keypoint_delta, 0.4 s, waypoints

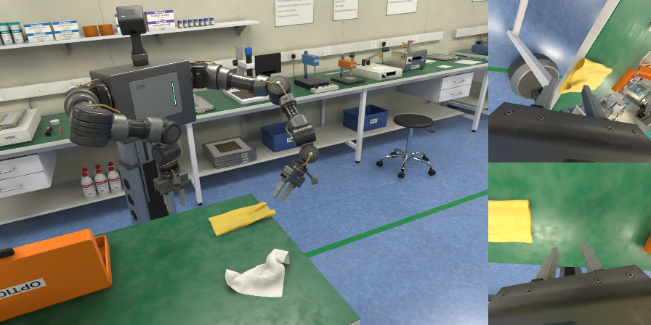R -284 652 1034, 1 100 0, -77 0 -63, 43. L 93 730 1184, -62 73 -29, -53 -66 -53, 49. Base. Camera 777, -3 43 90, 100 6 0

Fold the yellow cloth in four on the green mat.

R478493486508499485489499518 L506529494475471520484486480 B500500500
